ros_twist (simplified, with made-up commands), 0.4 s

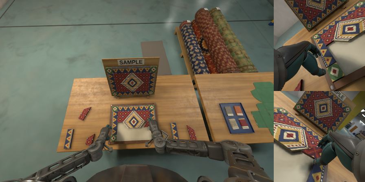R 240 -112 861, 16 3 -99, 98 13 16, 45, tips 15 17 125, 24 76 126, 6 76 126, -10 42 56. L 166 225 863, -10 -1 -100, -99 -2 10, 55, tips 15 -11 124, 23 -82 125, 6 -82 125, -10 -40 66. Base. Head 0 69. Camera 216 0 1688, 36 0 -93, 0 -100 0

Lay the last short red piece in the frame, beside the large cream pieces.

right_twist: {linear: {x: -0.019, y: 0.050, z: -0.018}, angular: {x: 0.01, y: -0.06, z: -0.19}}
right_gripper: {position: 0.030}
right_thumb: {thumb_x: 0.003, thumb_y: 0.002, thumb_z: -0.002}
right_index: {index_x: -0.001, index_y: -0.003, index_z: 0.000}
right_middle: {middle_x: 0.000, middle_y: 0.000, middle_z: 0.000}
right_ring: {ring_x: 0.000, ring_y: 0.002, ring_z: 0.000}
left_twist: {linear: {x: -0.031, y: 0.095, z: 0.000}, angular: {x: 0.02, y: -0.03, z: 1.00}}
left_gripper: {position: 0.056}
left_thumb: {thumb_x: 0.000, thumb_y: 0.000, thumb_z: 0.000}
left_index: {index_x: 0.000, index_y: 0.000, index_z: 0.000}
left_middle: {middle_x: 0.000, middle_y: 0.000, middle_z: 0.000}
left_ring: {ring_x: 0.000, ring_y: 0.000, ring_z: 0.000}
cmd_vel: {linear: {x: 0.000, y: 0.000}, angular: {z: 0.000}}
head: {pan: 0.00, tilt: 0.00}
